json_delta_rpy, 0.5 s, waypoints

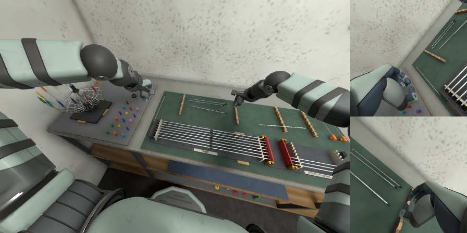R 627 -209 90, -8 15 -99, 99 -13 -10, 3, tips 14 28 90, 15 50 92, 6 36 62, -8 34 55. L 474 209 204, 0 0 -100, -100 0 0, 2, tips 14 -29 91, 15 -51 92, 5 -37 62, -8 -34 55. Base. Head 12 52. Camera 128 16 557, 60 13 -79, 21 -98 0

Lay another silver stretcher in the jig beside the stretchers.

{"right": {"position": {"x": 80.5, "y": 117.4, "z": -14.7}, "rotation": {"roll": -1.2, "pitch": -1.1, "yaw": 0.1}, "thumb": {"thumb_x": 0.1, "thumb_y": 0.1, "thumb_z": 0.0}, "index": {"index_x": -0.2, "index_y": -0.7, "index_z": -0.2}, "middle": {"middle_x": 0.0, "middle_y": 0.1, "middle_z": -0.6}, "ring": {"ring_x": 0.0, "ring_y": 0.0, "ring_z": 0.1}}, "left": {"position": {"x": 0.0, "y": 1.3, "z": -0.4}, "thumb": {"thumb_x": 0.0, "thumb_y": -0.1, "thumb_z": 0.0}, "index": {"index_x": -0.1, "index_y": 0.0, "index_z": -0.1}, "middle": {"middle_x": 0.0, "middle_y": -0.1, "middle_z": 0.2}, "ring": {"ring_x": 0.0, "ring_y": 0.0, "ring_z": 0.1}}, "base": {"forward": 0.0, "left": -0.1, "turn_left": 0.0}}
